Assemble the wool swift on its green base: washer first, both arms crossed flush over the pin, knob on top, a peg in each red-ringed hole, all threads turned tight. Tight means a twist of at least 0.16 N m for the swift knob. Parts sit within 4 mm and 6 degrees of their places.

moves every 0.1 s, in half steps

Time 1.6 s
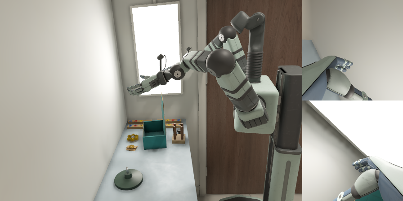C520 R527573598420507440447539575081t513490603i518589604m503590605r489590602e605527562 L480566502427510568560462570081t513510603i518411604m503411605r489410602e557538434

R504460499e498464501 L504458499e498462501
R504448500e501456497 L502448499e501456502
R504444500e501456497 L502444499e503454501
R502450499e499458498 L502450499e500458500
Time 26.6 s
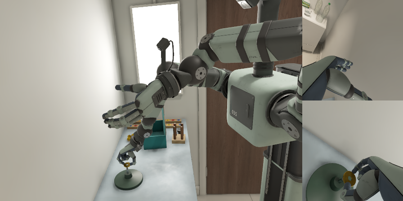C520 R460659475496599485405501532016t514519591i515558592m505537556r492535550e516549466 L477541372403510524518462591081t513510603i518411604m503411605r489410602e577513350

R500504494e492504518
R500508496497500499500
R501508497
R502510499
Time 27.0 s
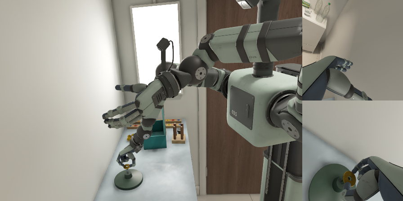C520 R459661474497599484405502531016t514519591i515558592m505537556r492535550e515550468 L477541372403510524518462591081t513510603i518411604m503411605r489410602e577513350

R503510501
R501510502
R503510501
R503510501
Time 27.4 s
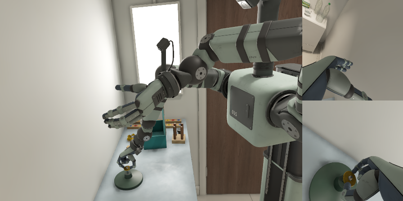C520 R459663474497599484405502531016t514519591i515558592m505537556r492535550e514552468 L477541372403510524518462591081t513510603i518411604m503411605r489410602e577513350

R503510501
R501510502
R503510501
R503510501
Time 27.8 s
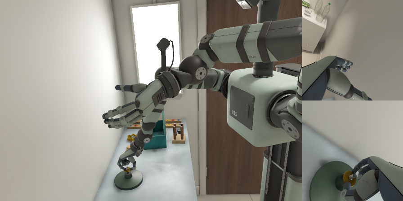C520 R459666474497599483405502531016t514519591i515558592m505537556r492535550e514554469 L477541372403510524518462591081t513510603i518411604m503411605r489410602e577513350

R502510499
R503510501
R503510501
R503510501
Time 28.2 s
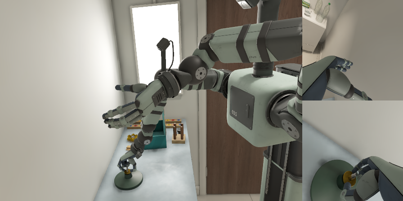C520 R459668474497599483405502531016t514519591i515558592m505537556r492535550e513556469 L477541372403510524518462591081t513510603i518411604m503411605r489410602e577513350

R503510501
R503508501
hold
hold
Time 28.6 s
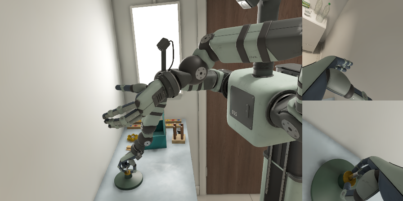C520 R459669474497599483405502531016t514519591i515558592m505537556r492535550e513558469 L477541372403510524518462591081t513510603i518411604m503411605r489410602e577513350

R503498501
hold
hold
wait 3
Rt500501499i500498500
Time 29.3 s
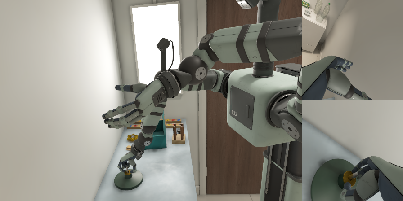C520 R459669474497599483405502531016t514519591i515558592m505537556r492535550e513558469 L477541372403510524518462591081t513510603i518411604m503411605r489410602e577513350

Rt500501500i500499500
Rt500499500i500501500
hold
Rt500498500i500502500
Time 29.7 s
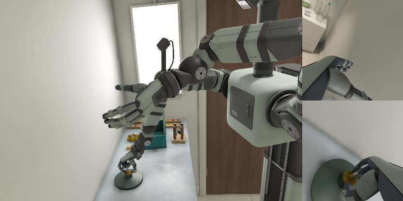C520 R460669474497599483405502531017t514518591i515559592m505537556r492535550e513558469 L477541372403510524518462591081t513510603i518411604m503411605r489410602e577513350

Rt500498500i500502500
Rt499495500i499505500
Rt498493500i499508500m500500503r500499503
Rt498495500m500500505r500499504
Rr500499505
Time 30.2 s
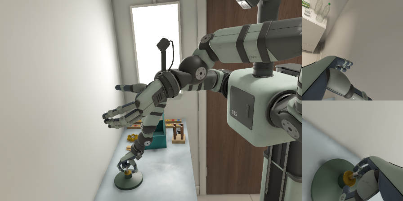C520 R460669474497599483405502531026t513512591i514565592m505537557r492534551e513558469 L477541372403510524518462591081t513510603i518411604m503411605r489410602e577513350

Rt501499500m500500503
Rm500500502
R501486502 L506502500497504499500
R502456506 L516510498490512495500
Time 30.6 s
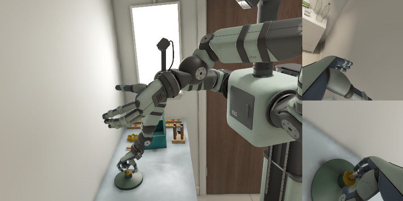C520 R459669474497599483405502531029t513511591i514568592m505537562r492533555e513557469 L477541372404511525519462591081t513510603i518411604m503411605r489410602e578513350

R504424505 L526518494484520493500
R509402496501500502500 L533524492479526491500
R511394485503500501500e536410505 L536528488479528489500e528552429
R511394474504500500500e544412502 L536526488477530490500e528560429
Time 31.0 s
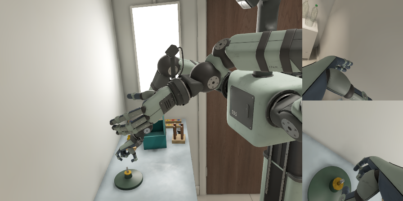C520 R460653474496599484405501532029t513511591i514568592m505537562r492534555e518541469 L482546371409519536530472591081t513510603i518411604m503411605r489410602e584520339

R511394468504498500500e548416503 L532528490477530490500e529564435
R514398465506496500500e553422503 L531528492476530488500e525564443
R522400464506494498500e556428511 L532528494476530488500e526562451
R534406461504490499500e559432514 L534526493477530490500e529558459
